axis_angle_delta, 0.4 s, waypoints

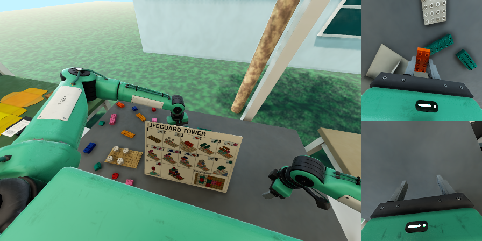R 361 -325 78, 0 -1 -100, -84 54 -1, 80. L 553 150 84, 0 -1 -100, 54 -84 1, 30. Base. Head 15 48. Camera 131 20 670, 64 17 -74, 26 -97 0

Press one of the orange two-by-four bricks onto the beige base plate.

right position: 0.0 0.0 0.1; rotation: -0.96 -0.26 -0.08 0.1
left position: -5.4 15.3 1.8; rotation: 0.00 0.01 1.00 23.1; gripper: 2.1
base: 0.0 0.0 0.0
head: -0.1 0.0
